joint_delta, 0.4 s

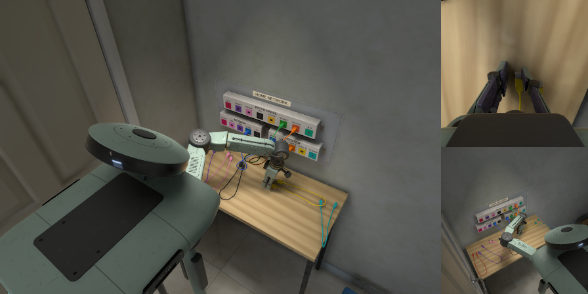R joints -37 101 100 98 -94 -90 -156, 736 -53 24, -2 21 -98, 100 10 0, 27. Torso joints 587. Base. Camera -167 -499 1123, 59 48 -65, 59 -81 -6

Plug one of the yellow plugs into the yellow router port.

R520502509478496482476500 B500500500
